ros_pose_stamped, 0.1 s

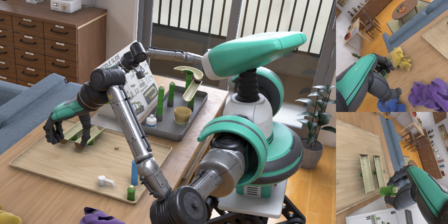R 615 -192 192, 18 -20 -96, 75 66 1, 19, tips 15 27 124, 24 63 125, 6 60 125, -10 42 56, -22 42 51. L 433 388 370, 0 -1 -100, -100 -1 0, 50, tips 15 -14 124, 21 -79 126, 4 -80 125, -12 -80 122, -27 -82 109. Base. Camera -63 1220 975, 25 -84 -47, -94 -33 9
right_pose: {position: {x: 0.6150, y: -0.1925, z: 0.1921}, orientation: {x: 0.411, y: 0.902, z: -0.053, w: 0.125}}
right_gripper: {position: 0.0192}
right_thumb: {thumb_x: 0.0153, thumb_y: 0.0270, thumb_z: 0.1241}
right_index: {index_x: 0.0235, index_y: 0.0626, index_z: 0.1253}
right_middle: {middle_x: 0.0060, middle_y: 0.0597, middle_z: 0.1253}
right_ring: {ring_x: -0.0097, ring_y: 0.0422, ring_z: 0.0560}
right_little: {little_x: -0.0219, little_y: 0.0416, little_z: 0.0510}
left_pose: {position: {x: 0.4326, y: 0.3879, z: 0.3700}, orientation: {x: 0.710, y: -0.704, z: 0.003, w: 0.002}}
left_gripper: {position: 0.0504}
left_thumb: {thumb_x: 0.0153, thumb_y: -0.0141, thumb_z: 0.1243}
left_index: {index_x: 0.0209, index_y: -0.0792, index_z: 0.1256}
left_middle: {middle_x: 0.0041, middle_y: -0.0796, middle_z: 0.1251}
left_ring: {ring_x: -0.0124, ring_y: -0.0803, ring_z: 0.1216}
left_little: {little_x: -0.0275, little_y: -0.0820, little_z: 0.1093}
base: {forward: 0.0000, left: 0.0000, turn_left: 0.000}

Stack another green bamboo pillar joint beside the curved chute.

right_pose: {position: {x: 0.5935, y: -0.2476, z: 0.1912}, orientation: {x: 0.388, y: 0.912, z: -0.051, w: 0.123}}
right_gripper: {position: 0.0044}
right_thumb: {thumb_x: 0.0163, thumb_y: 0.0426, thumb_z: 0.1201}
right_index: {index_x: 0.0223, index_y: 0.0552, index_z: 0.1230}
right_middle: {middle_x: 0.0057, middle_y: 0.0518, middle_z: 0.1221}
right_ring: {ring_x: -0.0098, ring_y: 0.0420, ring_z: 0.0559}
right_little: {little_x: -0.0216, little_y: 0.0416, little_z: 0.0511}
left_pose: {position: {x: 0.4326, y: 0.3879, z: 0.3702}, orientation: {x: 0.710, y: -0.704, z: 0.003, w: 0.001}}
left_gripper: {position: 0.0505}
left_thumb: {thumb_x: 0.0152, thumb_y: -0.0133, thumb_z: 0.1244}
left_index: {index_x: 0.0209, index_y: -0.0791, index_z: 0.1256}
left_middle: {middle_x: 0.0041, middle_y: -0.0797, middle_z: 0.1253}
left_ring: {ring_x: -0.0124, ring_y: -0.0804, ring_z: 0.1216}
base: {forward: 0.0000, left: 0.0002, turn_left: 0.000}
